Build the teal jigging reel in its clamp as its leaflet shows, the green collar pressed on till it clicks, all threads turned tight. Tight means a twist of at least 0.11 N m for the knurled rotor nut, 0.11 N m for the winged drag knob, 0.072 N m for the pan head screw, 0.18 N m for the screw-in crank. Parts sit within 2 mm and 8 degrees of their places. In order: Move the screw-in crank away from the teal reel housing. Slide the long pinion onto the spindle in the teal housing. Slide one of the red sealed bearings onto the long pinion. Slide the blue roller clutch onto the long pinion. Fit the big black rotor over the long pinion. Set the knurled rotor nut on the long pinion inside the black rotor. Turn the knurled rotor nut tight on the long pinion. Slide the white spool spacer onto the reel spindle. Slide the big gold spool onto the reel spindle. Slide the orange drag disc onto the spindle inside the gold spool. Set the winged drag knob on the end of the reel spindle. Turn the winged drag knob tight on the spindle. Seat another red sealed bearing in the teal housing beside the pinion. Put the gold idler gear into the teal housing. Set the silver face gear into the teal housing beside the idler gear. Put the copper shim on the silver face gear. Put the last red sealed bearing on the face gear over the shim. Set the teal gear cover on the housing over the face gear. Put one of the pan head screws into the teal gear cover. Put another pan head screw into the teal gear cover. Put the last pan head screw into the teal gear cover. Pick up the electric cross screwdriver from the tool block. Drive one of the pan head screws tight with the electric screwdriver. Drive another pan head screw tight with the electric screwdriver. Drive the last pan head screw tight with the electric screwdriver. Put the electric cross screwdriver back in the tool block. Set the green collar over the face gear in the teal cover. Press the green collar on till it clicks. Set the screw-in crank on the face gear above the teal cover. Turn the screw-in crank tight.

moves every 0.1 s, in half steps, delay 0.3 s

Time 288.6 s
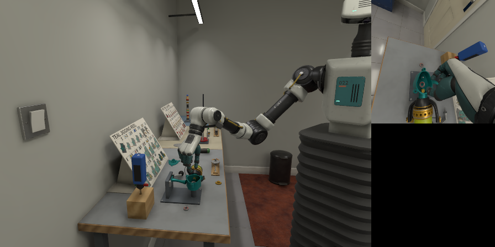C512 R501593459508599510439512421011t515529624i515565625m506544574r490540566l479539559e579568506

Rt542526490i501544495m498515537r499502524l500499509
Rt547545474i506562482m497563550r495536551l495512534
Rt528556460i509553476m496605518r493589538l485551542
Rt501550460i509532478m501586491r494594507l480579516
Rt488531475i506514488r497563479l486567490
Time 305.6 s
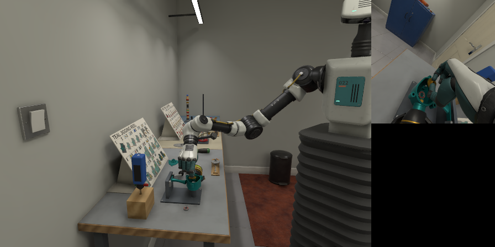C512 R500601453497597476486476404001t517534606i518556608m506544568r490541560l478541554e577564515

R506516498
R502508499500500503500
R502502499
hold
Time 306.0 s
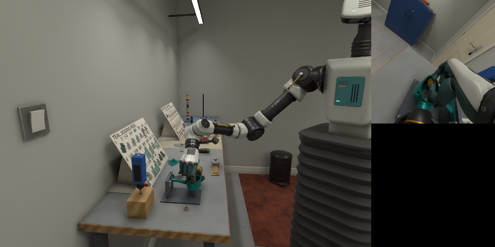C512 R501606453493597476487476404001t517534606i518556608m506544568r490541560l478541555e579566515

hold
R503500498
Rt500503498
R504500499i501496498m500500499r500500499l501500499
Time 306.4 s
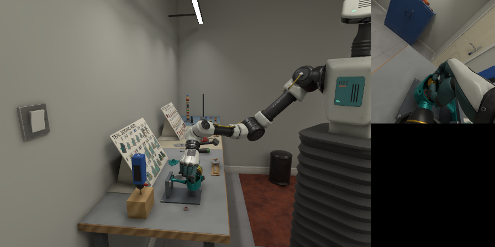C512 R501607453492597476487475404001t517534606i518556608m506544568r490541560l478541554e579566515

Rt500504498m500501498r500501498
R504502499i501495498l500501498
Rm500500497r500501498
R503502500m500500497r500501498l500501498
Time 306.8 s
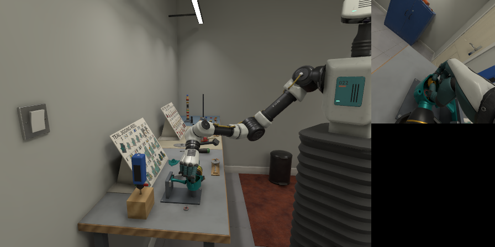C512 R501607453492597476487475404001t517534606i519556608m506544567r490542559l479540554e579566515

R503504500r500501498
R503504498
R503504498
hold
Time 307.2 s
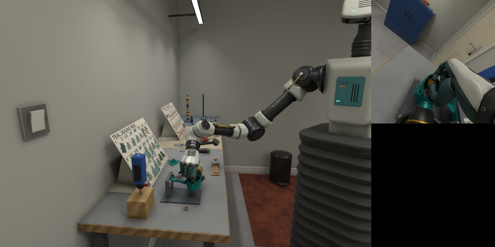C512 R501607453492597476487475404001t517534606i519556608m506544563r490543557l478542552e579566515

hold
R503500498
R503496498
R502496499497490500500
R503496500493478500500
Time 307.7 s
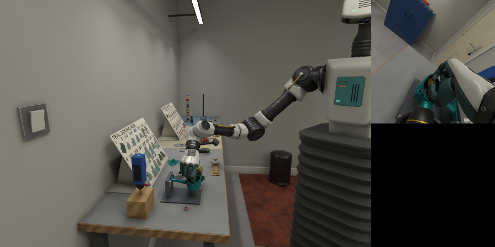C512 R501607453492597476487475404001t517534607i519556608m506544563r490543556l478542551e579566515

R503496500490470503500i501496498m500501500
R503496500490470503500t501502498i501497498m500500501r500500501l500500501
R501496502491476502500i500498499m500500503r500499502l500499502
R503498500493484500500m500499503r500499502
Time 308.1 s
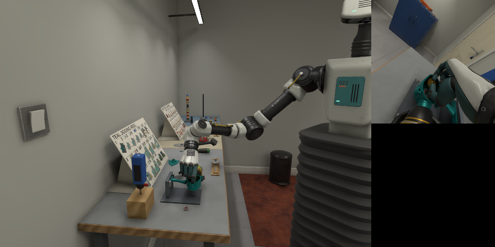C512 R501607453495596471499471404001t517534607i519556608m506545563r490543556l478542551e576564514

R503502500496490501500i500497498m500499503r500499502l501499502
R503504500
R503506500t499502499i501495497
Rm500501499r499500499l500500499
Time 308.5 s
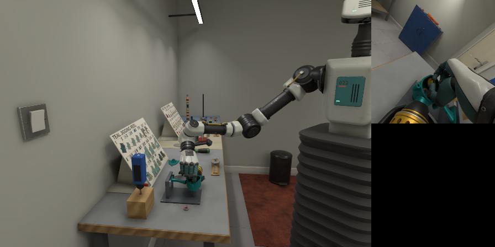C512 R501606453498594466511466407001t519535606i518557609m506544566r490542559l478541553e573561510

Rt499503499i501494497m500501498
Rm500501498r500501498l500501498
Rm500500498r500501498
R501498502m500500498r500501498
R502486503l500500499
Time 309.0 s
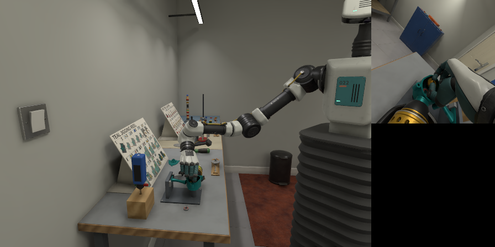C512 R501607453498594466512466407001t518535605i518557609m506545565r490542558l478541553e572560510

R501472504500502500500
R498460507500504500500
R492460509503512498500t500502499i501497498m500500501r500500501l501500501
R479472511505524496500m500500502r500499502l501499502
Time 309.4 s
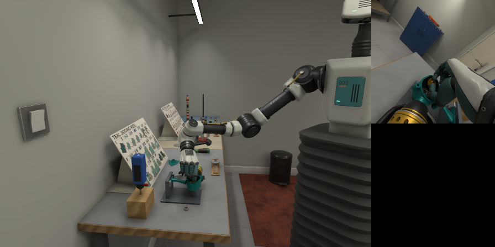C512 R501605453498594466512466407001t517534606i518556608m507545563r490543557l478541551e572560511

R467488513506532495500m500500503r500499502l501499502
R461496515509536495500r500499502l500499502
R459496516511538494500
R459496516509538495500m500499502r500500501
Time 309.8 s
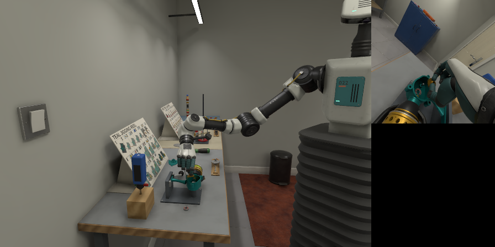C512 R496600456496595469498469405001t517534606i519556608m506544565r490542558l479540553e573560514

R459496516509538495500
R461496515509536495500
R460496513511536494500
R460498513511538494500
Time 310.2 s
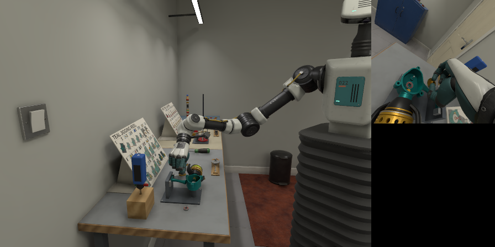C512 R488600459493597477473476407001t517534606i519556608m507544568r490541560l478540554e572560513

R461498515510538497500
R464498515510534497500
R473496511508526497500t500503498i500496498m500501499
R486494505504514499500m500501498r500500499l501501499
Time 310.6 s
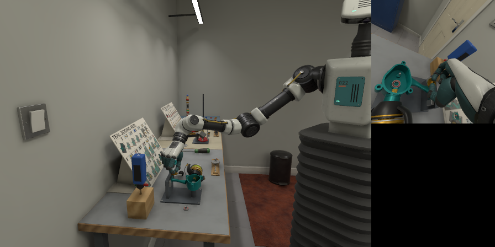C512 R479600462492599486449484416001t517534606i519556608m507543568r490542560l478540554e571559508

hold
Rt500502499i501497499
Rm500500501l500500501
R503498498502500503500i501497498r500500501
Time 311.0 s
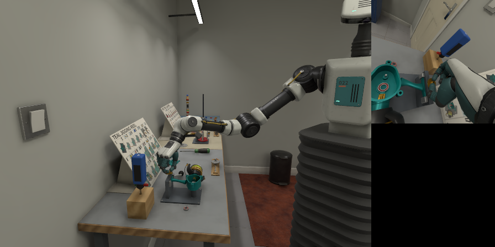C512 R475601464492599490439487422001t517534606i518556608m507544566r490542559l479541553e570559505

R503508498511500511500i500497498
R504516495517500519500
R506516495515500516500
R505508496
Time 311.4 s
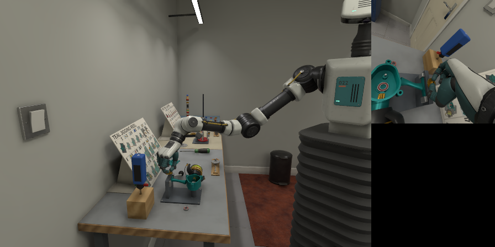C512 R475601464489599493439488421001t517534606i519556608m507544567r490542560l478541554e571560505

hold
hold
R503500500
Ri501496498
